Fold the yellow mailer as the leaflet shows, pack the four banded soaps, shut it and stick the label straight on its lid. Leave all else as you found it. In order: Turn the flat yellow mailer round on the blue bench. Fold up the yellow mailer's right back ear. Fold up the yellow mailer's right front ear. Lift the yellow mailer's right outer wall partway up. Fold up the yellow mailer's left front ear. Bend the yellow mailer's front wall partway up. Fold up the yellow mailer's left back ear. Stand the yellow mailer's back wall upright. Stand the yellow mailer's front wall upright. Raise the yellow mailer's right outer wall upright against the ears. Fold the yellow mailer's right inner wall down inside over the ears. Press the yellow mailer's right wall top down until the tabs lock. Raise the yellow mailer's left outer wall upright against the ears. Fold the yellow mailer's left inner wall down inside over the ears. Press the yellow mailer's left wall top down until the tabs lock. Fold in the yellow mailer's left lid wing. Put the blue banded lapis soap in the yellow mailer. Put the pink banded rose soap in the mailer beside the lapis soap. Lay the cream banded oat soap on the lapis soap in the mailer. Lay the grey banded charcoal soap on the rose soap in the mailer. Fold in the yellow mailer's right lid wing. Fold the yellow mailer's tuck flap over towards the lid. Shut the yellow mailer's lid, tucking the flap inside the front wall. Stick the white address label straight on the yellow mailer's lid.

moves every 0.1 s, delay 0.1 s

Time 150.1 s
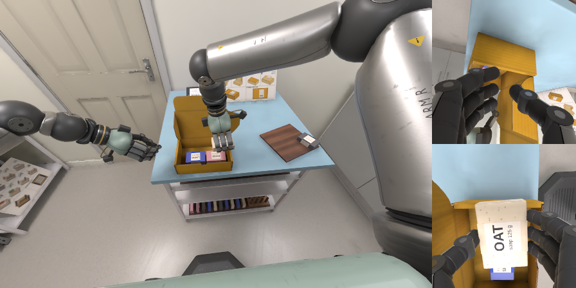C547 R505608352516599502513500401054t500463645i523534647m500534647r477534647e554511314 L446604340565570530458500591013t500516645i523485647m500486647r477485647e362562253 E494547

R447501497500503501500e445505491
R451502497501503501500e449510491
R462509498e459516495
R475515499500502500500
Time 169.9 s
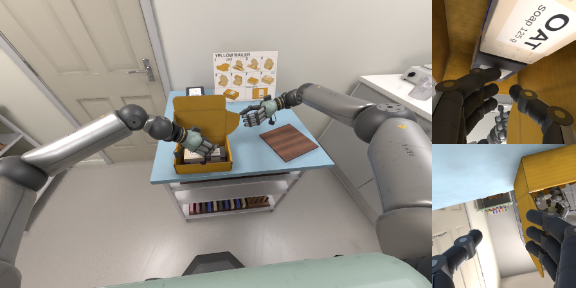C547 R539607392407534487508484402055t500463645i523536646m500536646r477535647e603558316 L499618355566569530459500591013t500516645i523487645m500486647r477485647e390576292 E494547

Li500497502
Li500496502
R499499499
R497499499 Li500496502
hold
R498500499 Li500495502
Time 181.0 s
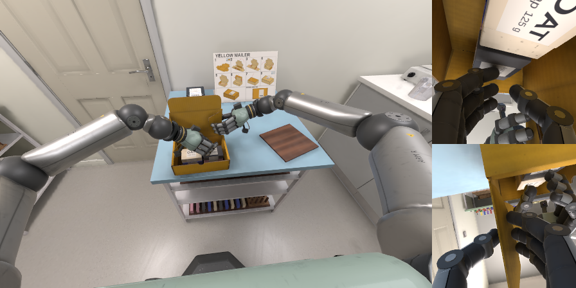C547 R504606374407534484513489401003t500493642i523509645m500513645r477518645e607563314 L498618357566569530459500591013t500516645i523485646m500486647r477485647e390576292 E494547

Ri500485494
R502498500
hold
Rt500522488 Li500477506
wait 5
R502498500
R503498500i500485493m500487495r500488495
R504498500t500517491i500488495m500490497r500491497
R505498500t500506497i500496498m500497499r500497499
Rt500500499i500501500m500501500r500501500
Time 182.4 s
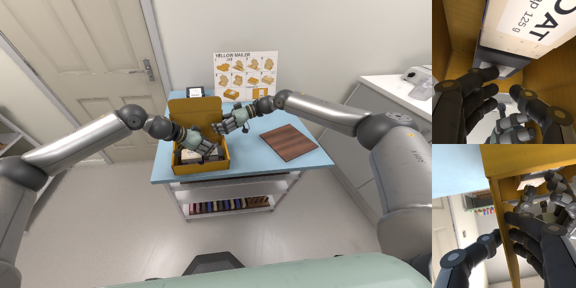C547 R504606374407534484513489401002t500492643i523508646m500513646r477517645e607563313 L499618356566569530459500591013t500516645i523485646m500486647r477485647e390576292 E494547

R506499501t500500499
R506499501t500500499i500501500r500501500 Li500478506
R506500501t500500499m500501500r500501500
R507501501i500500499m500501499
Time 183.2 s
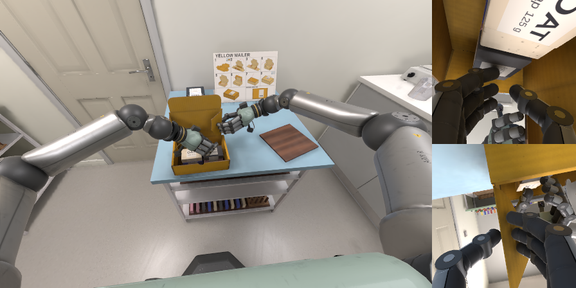C547 R512606376407534484513490401012t500487643i523513646m500517645r477523646e610561312 L498618357566569530459500591013t500516645i523485646m500486647r477485647e390576292 E494547

R528484506505500494500t500486502i500512501m500511501r500511501
R512472501508500489500t500487502i500512501m500511501r500510501
R503465498510501486500e504456493
R502462498511501485500m500503500r500502500e501455493
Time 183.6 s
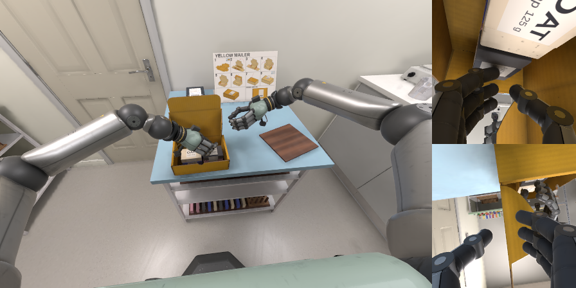C547 R524598378412545488511497401038t500473645i523527647m500528647r477534646e614547309 L498618357566569530459500591013t500516645i523485646m500486647r477485647e390576292 E494547

R502461499511500485500t500497500r500499500
R502463498510500485500r500498500
R501463498510500485500r500497500
R501465498510500486500r500497500
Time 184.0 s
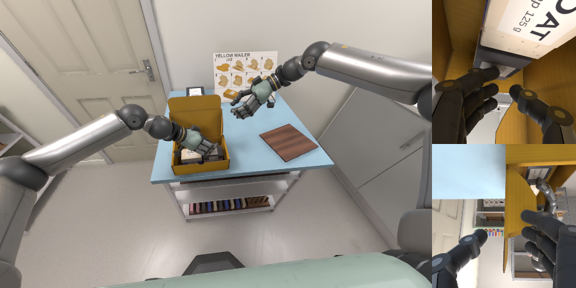C547 R525581377424565498511510401043t500469645i523530647m500530646r477534646e613530306 L498618357566569530459500591013t500516645i523485646m500486647r477485647e390576292 E494547

R501477499506500491500r500497500
Rr500497500
hold
R500501501500500500500
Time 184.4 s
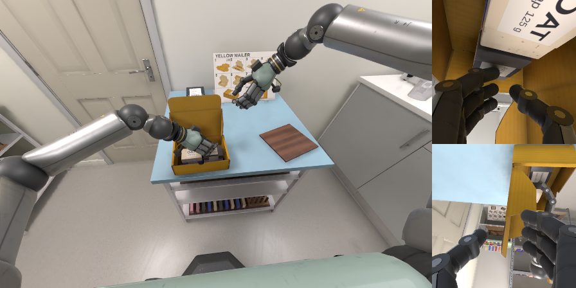C547 R526574377432573503513516402043t500469645i523530647m500530646r477531647e611524305 L498618357566569530459500591013t500516645i523485646m500486647r477485647e390576292 E494547

R500500500
R497499499500500499500t500502500i500498500m500498500r500498500
R484497498500501496500t500505500i500495500m500495500r500495500
R470496496501501492500
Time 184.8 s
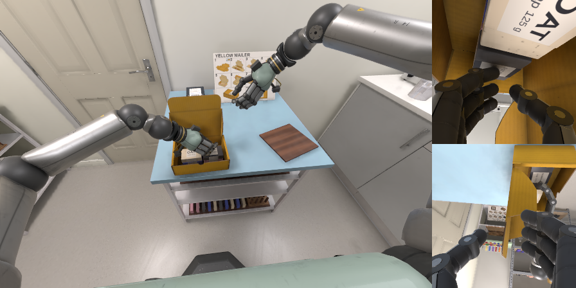C547 R524573377433574504513516402042t500469645i523529647m500529646r477529647e609522305 L498618357566569530459500591013t500516645i523485646m500486647r477485647e390576292 E494547

R462495495501501490500t500501500i500499500m500499500r500499500
R462496496501502490500t500507498i500496499m500497499r500497499
R465496496501502491500t500501500i500499500m500499500r500499500
R470496496501501492500t500504499i500497499m500498500r500498500
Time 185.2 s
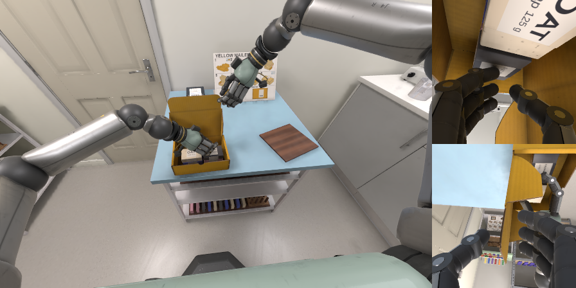C547 R509572375444583506513516402033t500474644i523525646m500526646r477525646e595515310 L498618357566569530459500591013t500516645i523485646m500486647r477485647e390576292 E494547

R480498497t500509498i500495499m500495499r500495499
R488500498t500502500i500497500m500498500r500498500
R494502499t500503501i500496501m500496501r500496501
R494502499t500502502i500497501m500497501r500497501
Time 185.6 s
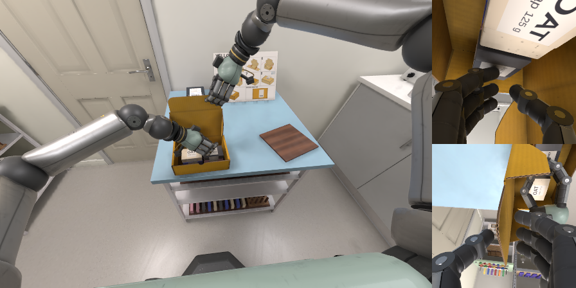C547 R500571374449586507513516402025t500479644i523521646m500522646r477522646e589513312 L499618357566569530459500591013t500516645i523485646m500486647r477485647e390576292 E494547

R493501499t500503501i500496500m500496500r500496500
R492501499t500504500i500495500m500495500r500494500
R492502499t500505500i500495500m500495500r500495500
R493502499t500505500i500495500m500495500r500495500
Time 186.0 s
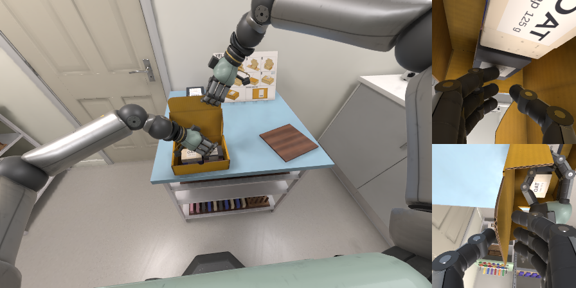C547 R497572374449586507513516402019t500481645i523517647m500518647r477518647e586514312 L498618357566569530459500591013t500516645i523485646m500486647r477485647e390576292 E494547

R493501499t500505500i500495500m500495500r500495500
R493500499t500505500i500495500m500495500r500495500
R493501499501500500500t500505500i500495500m500495500r500495500
R493501499502500500500t500505500i500495500m500495500r500495500
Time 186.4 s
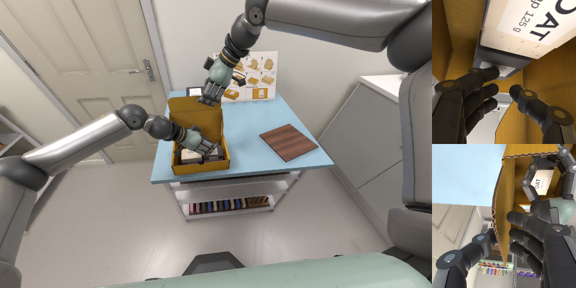C547 R494572373449586507513516402009t500486645i523512647m500513647r477513647e585514313 L498618357566569530459500591013t500516645i523485646m500486647r477485647e390576292 E494547

R496502500508500501500t500505500i500495500m500495500r500495500e508499497
R499503501515500502500t500500499i500499500m500495500r500495500
R501503500518500503500t500502499i500498499r500498499
R501505500518500503500t500510495i500493497m500496498r500496498
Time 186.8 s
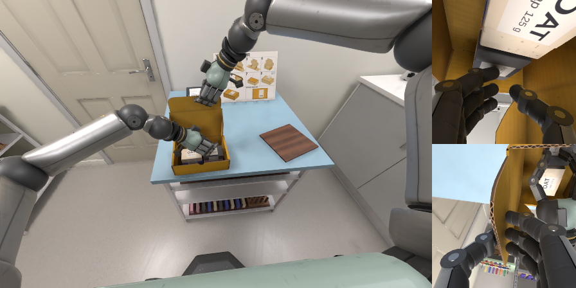C547 R492573374448583517513528405002t500488646i523510648m500508647r477507647e588514312 L498618357566569530459500591013t500516645i523485646m500486647r477485647e390576292 E494547

R501506499518500503500t500519491i500490496m500494496r500493496
R501508497518500502500t500524488i500487495m500492496r500491496
R501510496518499502500r500493497
R501511496518499503500
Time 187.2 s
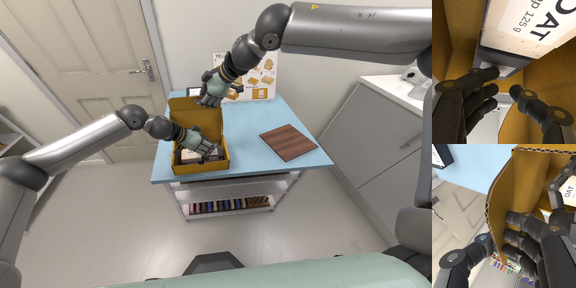C547 R492574373445572542510556418000t500489645i523510647m500506646r477501644e599517309 L498618357566569530459500591013t500516645i523485646m500486647r477485647e390577292 E494547

R501512496518499503500r500497499
R501514496518499502500e512512499
R500516498518499502500
R500516499518499502500 Li500477506
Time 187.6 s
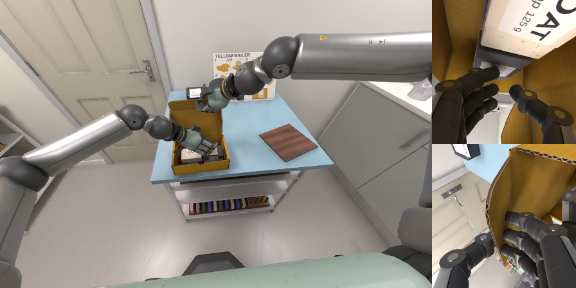C547 R492576372442555559508577436000t500489645i523508646m500505646r477501644e605522308 L498618357566569530459500591013t500516645i523485646m500486647r477485647e390577293 E494547

R500517500518499502500
R499517500518500502500i500490496m500494497r500494497
R499517500518500502500
R498516500518499502500e505531506
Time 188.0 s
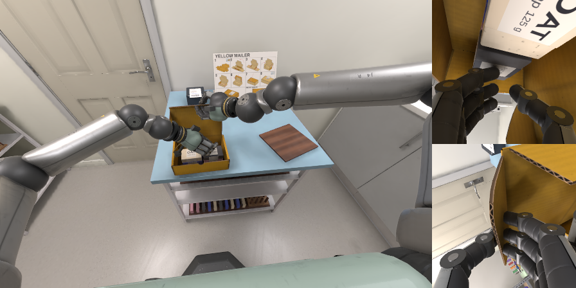C547 R492580372440535572505591459000t500490645i523507646m500505646r477503645e609533310 L498618357566569530459500591013t500516645i523485646m500486647r477485647e390576293 E494547

R498517501518499502500i500492497r500492496e499533508
R498516502518500502500
R497518505518500503500
R497521509518500503500r500490495e484550514
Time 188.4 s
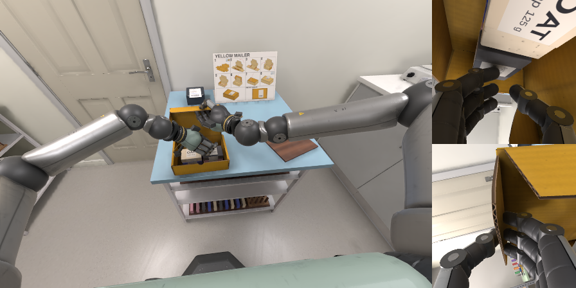C547 R492585372439515578502598482000t500490644i523506646m500506646r477504645e609544312 L498618357566569530459500591013t500516645i523485646m500486647r477485647e390576293 E494547

R497524512519500502500e482557511
R497524513518501502500e481553507
R498517509511501502500i500495498r500487494e487535503
Re494515501 Li500476506
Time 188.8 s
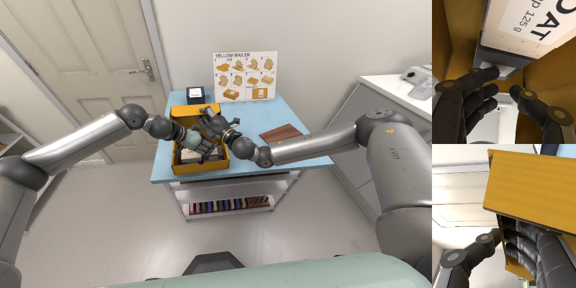C547 R491592377439490579498599511000t500490644i523504646m500506646r477507645e602566316 L498618357566569530459500591013t500516645i523485646m500486647r477485647e390576292 E494547

Rt500520490i500497498r500485493 Li500477506
hold
R499503499498500499500t500515493i500497499m500495498r500488495
R500496492492500498500t500505498i500499500m500498500r500496499
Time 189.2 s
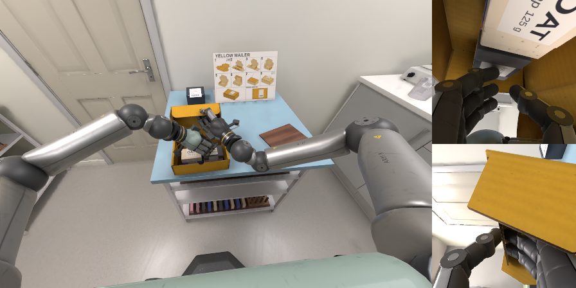C547 R491592377440489579498599512000t500490644i523505646m500506646r477507646e602567316 L498618357566569530459500591013t500516645i523485646m500486647r477485647e390576292 E494547

R501487485485499498500t500499500i500501500m500501500r500501500
R501483483481499498500
R500484485480500497500t500499500i500501500m500501500r500501500
R500486488481500496500i500501500m500502500r500502500
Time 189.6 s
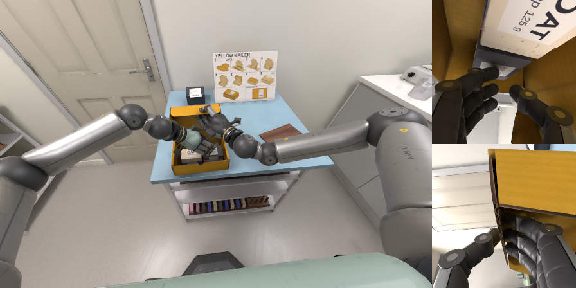C547 R492587371439508579500600491001t500488645i523506646m500507646r477508646e610552312 L498618357566569530459500591013t500516645i523485646m500486647r477485647e390576292 E494547

R501488491481500496500t500497500i500503500m500503500r500503500
R503488493481500497500t500493499i500511500m500508500r500507500
R507487492481500497500t500488499i500514500m500511500r500511500e498461493
R514483486481500497500t500487500i500515501m500514501r500513501
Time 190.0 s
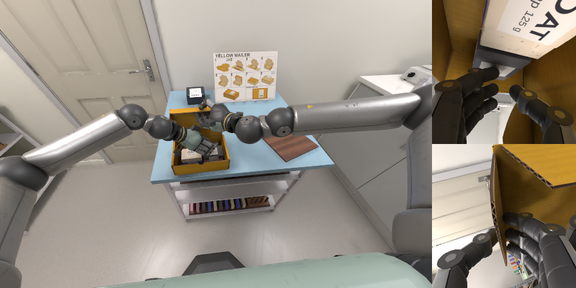C547 R492581367439531573504593464009t500484645i523511646m500511646r477512646e612536309 L498618357566569530459500591013t500516645i523485647m500486647r477485647e390576292 E494547

R519480482482501496500t500489501i500512501m500513501r500512501 L500516496
R515482486484504494500t500494500 L498510496499499501500
R505485493486506492500t500497500i500504500 L495502496499497501500i500478506
R495488500489508489500 L489491494500497501500
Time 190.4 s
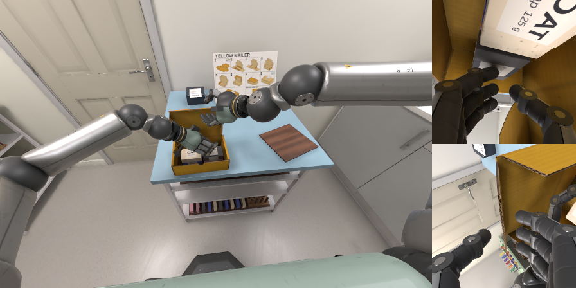C547 R498574360444552565508581442033t500473645i523525647m500525647r477524647e610522304 L497617357565569530457500590013t500516645i523482648m500486647r477485647e389576292 E494547

R489489503491510488500 L483481490501497500500i500485503
R486490504491512487500r500501500 L475475480501497500500i500504499
R486491504492512487500 L467479471i500516496
R486490505492511487500 L461484472i500519495
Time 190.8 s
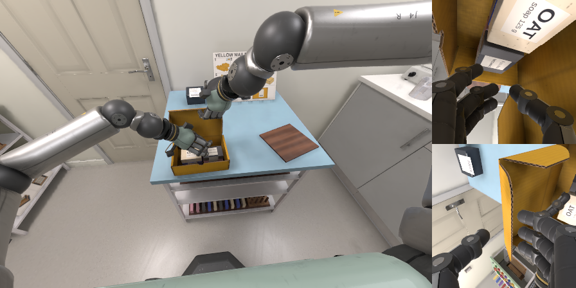C547 R494570362465569563511570429035t500473645i523526647m500526647r477525647e589506306 L489610350563570533453500588013t500516645i523468652m500486647r477485647e380571283 E494547

R487491506492511487500e443478499 L458489478i500514495
R488493508491510488500e444479494 L454494486
R490495509489508490500e449483491 L451497491
R494497512487505492500e456489492 L449497493500501500500
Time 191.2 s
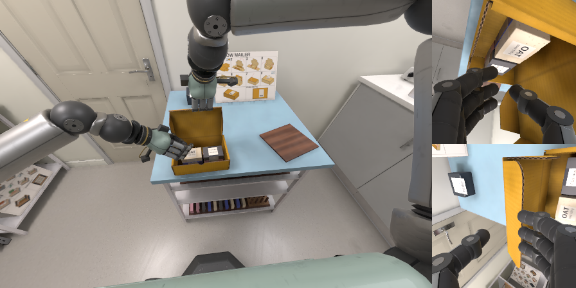C547 R489567365488582556512557419035t500473645i523526647m500526647r477526647e566497304 L469606342563570534453500588013t500516645i523484647m500486647r477485647e368567266 E494547

R497499514485503495500e463497496 L452499494500502500500
R499501515483501497500e465503500 L464503499500505499500
R500502517482500498500e459506500 L474508505501510498500
R499502515485500499500e459510500 L485512510501514496500
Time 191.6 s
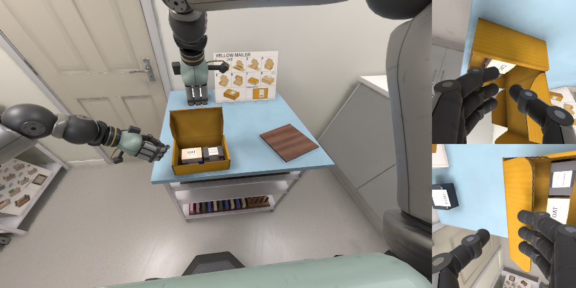C547 R488567370496593538512538408035t500473645i523526647m500526647r477526647e554496303 L452606341565569532456500590013t500516645i523485647m500486647r477485647e364564256 E494547

R498501511489500499500e465514502 L493514512501515496500
R500500505494500499500e478511501 L497515513502516496500
L499514512502516496500
L501509507501510498500
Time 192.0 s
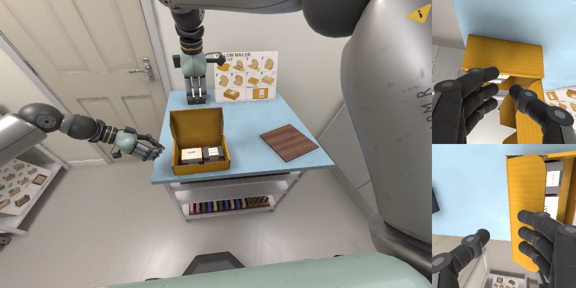C547 R487568375498598520513520403035t500473645i523526647m500526647r477526647e540500302 L447612346577563515481500598013t500516645i523485647m500486647r477485647e368568264 E494547

hold
hold
L500499498500500500500
hold
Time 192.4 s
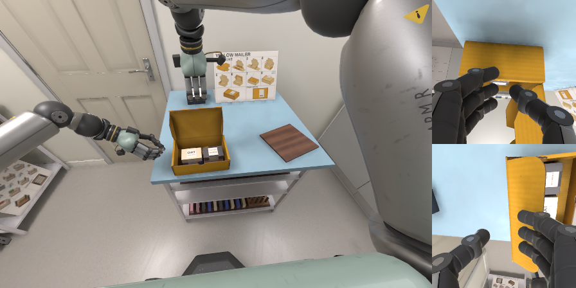C547 R487567375498598521513521403035t500473645i523526647m500526647r477526647e540500302 L447614347578562511487500599013t500516645i523485647m500486647r477485647e369568266 E494547

hold
hold
hold
R502499497
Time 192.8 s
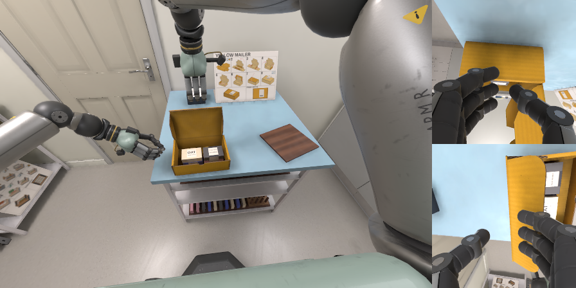C547 R487568375498598521513521403035t500473645i523526647m500526647r477526647e540500302 L447614347578562510487500599013t500516645i523485647m500486647r477485647e369568266 E494547

R503499497 L502499499
hold
hold
hold
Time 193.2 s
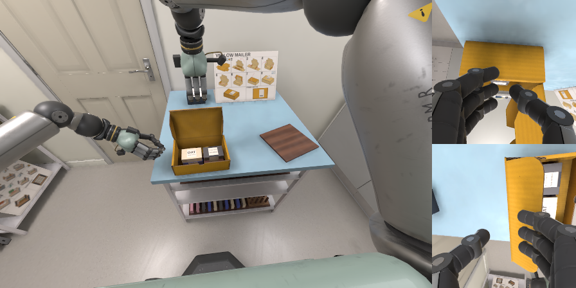C547 R487568375498598521513521403035t500473645i523526647m500526647r477526647e540500302 L447614347578562510487500599013t500516645i523485647m500486647r477485647e369568266 E494547

Lt500501500
Lt500511503i500489503m500489503r500489503
Lt500540504i500463504m500467504r500467504
Lt500560497i500438496m500431493r500431493
Lt500573482i500432485m500428484r500428484
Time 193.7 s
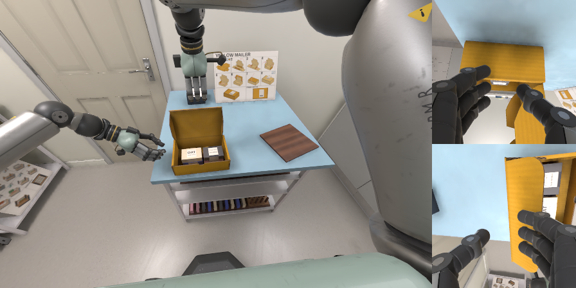C547 R487568375498598521513521403035t500473645i523526647m500526647r477526647e540500302 L447614347578562510487500599070t500544650i523454651m500456651r477456651e369568266 E494547

Lt500557477i500450483m500448483r500449483
Lt500537478i500468482m500469482r500470482
Lt500518486i500483488
Lt500509492
